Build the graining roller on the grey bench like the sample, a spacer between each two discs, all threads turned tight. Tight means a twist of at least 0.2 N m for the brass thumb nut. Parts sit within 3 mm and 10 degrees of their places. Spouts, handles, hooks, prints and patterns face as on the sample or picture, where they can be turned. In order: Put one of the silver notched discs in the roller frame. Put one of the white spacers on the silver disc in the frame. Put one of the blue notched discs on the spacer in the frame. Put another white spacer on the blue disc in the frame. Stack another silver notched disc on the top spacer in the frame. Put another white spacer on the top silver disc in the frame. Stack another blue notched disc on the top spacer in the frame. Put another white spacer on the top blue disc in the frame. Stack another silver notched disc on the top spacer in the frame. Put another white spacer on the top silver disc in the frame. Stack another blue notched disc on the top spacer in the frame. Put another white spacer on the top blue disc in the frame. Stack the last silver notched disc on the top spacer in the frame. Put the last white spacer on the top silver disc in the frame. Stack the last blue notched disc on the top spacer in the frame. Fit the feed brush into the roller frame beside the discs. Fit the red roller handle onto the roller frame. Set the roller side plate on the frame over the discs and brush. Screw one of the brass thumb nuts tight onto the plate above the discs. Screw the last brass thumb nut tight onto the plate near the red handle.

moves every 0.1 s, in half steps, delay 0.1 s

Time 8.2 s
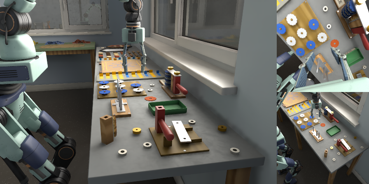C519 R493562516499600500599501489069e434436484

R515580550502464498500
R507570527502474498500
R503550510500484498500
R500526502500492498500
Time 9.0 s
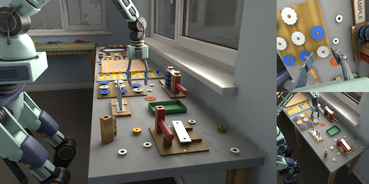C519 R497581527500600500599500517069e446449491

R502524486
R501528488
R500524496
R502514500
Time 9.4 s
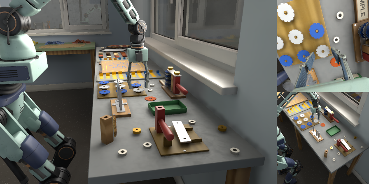C519 R497585525500600500599500517069e448451490

R500506500
hold
hold
R500502500500500500482
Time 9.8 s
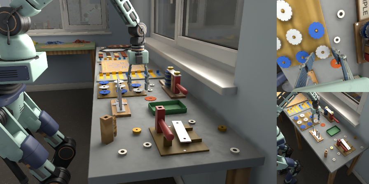C519 R497587525500600500599500517069e449452491

hold
R500500500
hold
hold
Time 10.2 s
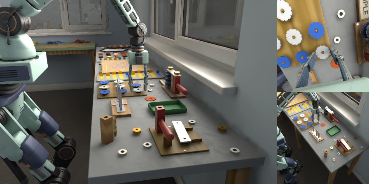C519 R497587525500600500599500517057e449452491

hold
R500500500500500500493
R500500500500500500504
hold
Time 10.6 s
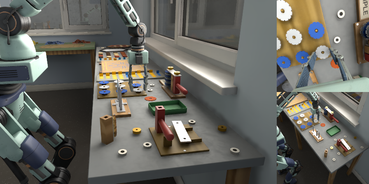C519 R497587525500600500599500517056e449452491

hold
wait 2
R500478500
R498452498
R495426493
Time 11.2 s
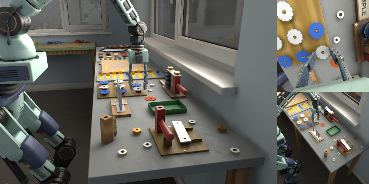C519 R497586525500600500599500517056e448451490

R490414485
R481414470
R471420455
R458438441
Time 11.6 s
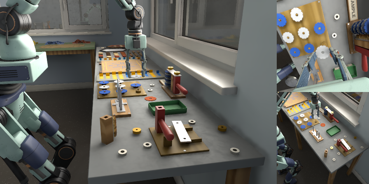C519 R494566521501600500599500517056e439440486

R451452430
R448468424
R448482422
R446492422
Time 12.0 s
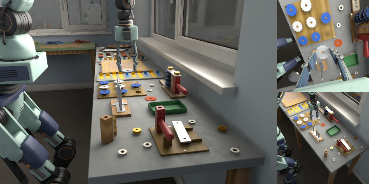C519 R483557505500600500599499517056e425429478

R452500428
R467512450
R483520474
R495516491
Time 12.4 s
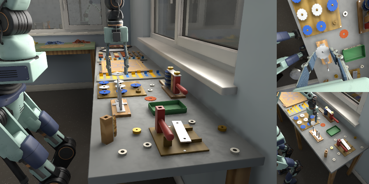C519 R475557493500600501599500517056e416425473

hold
hold
hold
R502512498
R503524494
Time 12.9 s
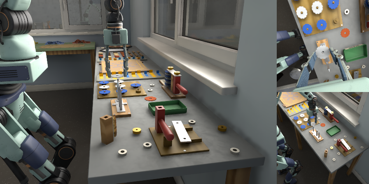C519 R474559492500600500599500517056e417425473

R502528496
R502524498
R500524500
R500528500
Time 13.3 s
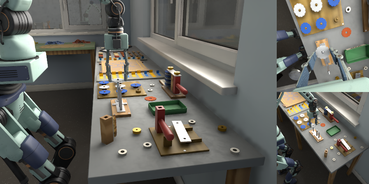C519 R475565491500600500599500517056e422427472

R500542500
R500556500
R500566502
R500566500
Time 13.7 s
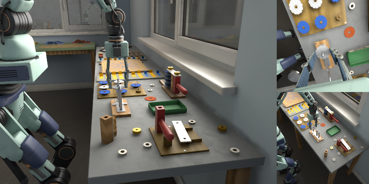C519 R475574491500600500599500517056e428432472

R500556500
R500542500
R500522500
R500510500
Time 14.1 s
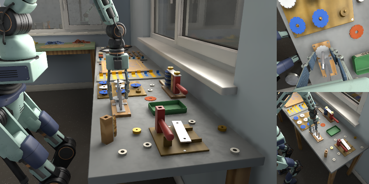C519 R475585491499600500599501516056e437439474

R500502500
hold
hold
R500500500
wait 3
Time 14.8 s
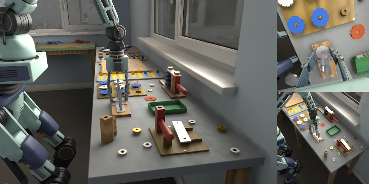C519 R475587491500600500599500517056e438439474

R500500500500500500510
R500500500500500500508
hold
hold
R500492500
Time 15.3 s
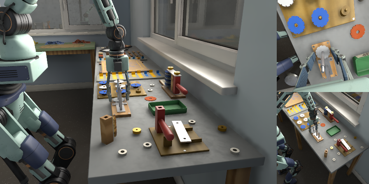C519 R475587491500600500599500517064e438439474

R500470500
R500442500500500500472
R500416500
R500402500
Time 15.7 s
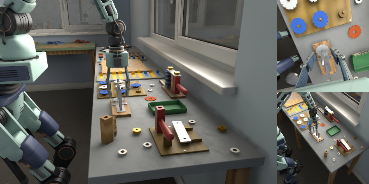C519 R475581491500600500599500517059e433435473

R500398500500502502500
R509414511500508502500
R528450535500522500500
R546478555500532500500
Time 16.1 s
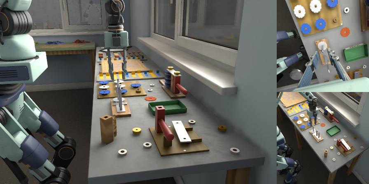C519 R475560492500600500599500514036e419426473

R552496562502536502500
R553502564502536500500
R550506562500536500500
R550508562500536500500
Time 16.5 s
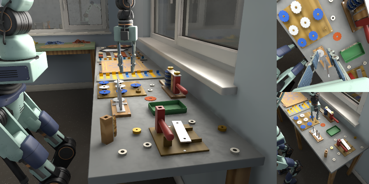C519 R486557505499600500599501489036e425429479

R550512560500536498500
R550514560500534498500
R550518562500536498500
R550526558500536498500
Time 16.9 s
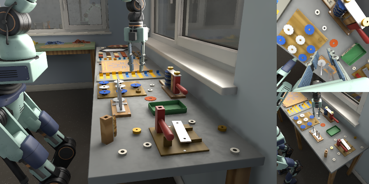C519 R496560518499600500593501462036e434436487

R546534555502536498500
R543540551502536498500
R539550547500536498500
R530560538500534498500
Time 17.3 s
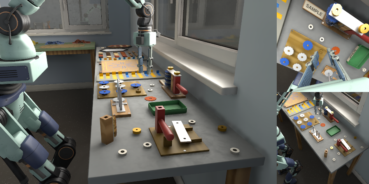C519 R505566529499600500581501441036e443446496

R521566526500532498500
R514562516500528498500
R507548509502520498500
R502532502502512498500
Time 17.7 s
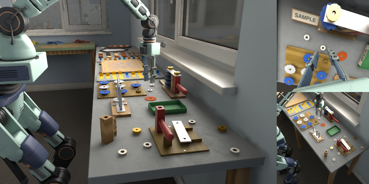C519 R512580536499600499562500421036e450458504

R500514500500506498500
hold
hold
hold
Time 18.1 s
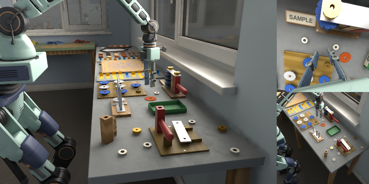C519 R512585537500600500557499418036e451460505

R502498496500490500500
R505496492500480500500
R507496489500472500500
R509498487500464500500
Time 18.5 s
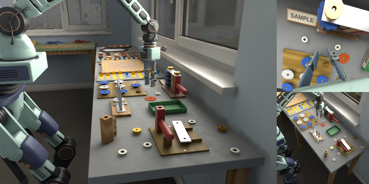C519 R512584536500600500563499422036e451460504

R510500485500462500500
R510498485500462500500
R510498485500462500500
R510500485500462500500
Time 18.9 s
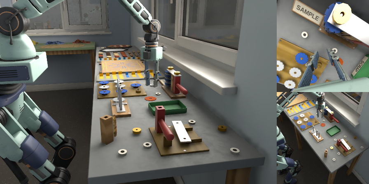C519 R514584533500600500579500439036e452460500

R510500485500462500500
R512498485500462500500
R510500485500462500500
R510502485500462500500
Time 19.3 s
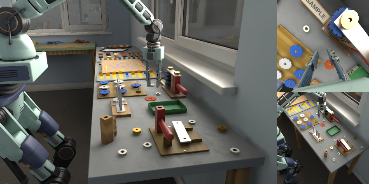C519 R517583530500600500595500468036e454462496

R509500487500462500500
R510500485498464500500
R510500485498464500500
R509500487500466500500
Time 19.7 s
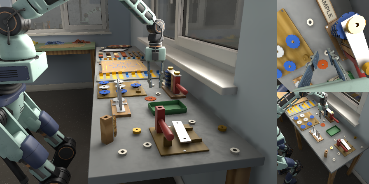C519 R519584527500600500600500496036e455463492

R507504489500474500500
R505508494500484500500
R502506498500492500500
hold
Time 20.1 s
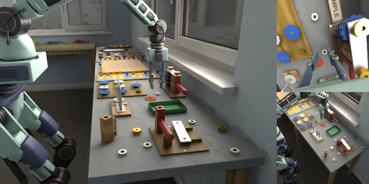C519 R520584524500600500599500516036e457465489

hold
hold
R507512491
R512522483
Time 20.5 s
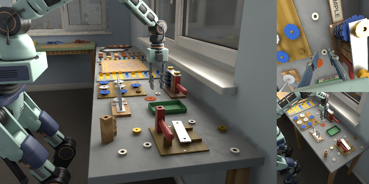C519 R521585524500600500598500517036e457465489

R508530485
R500528496
R500518500
R500508500
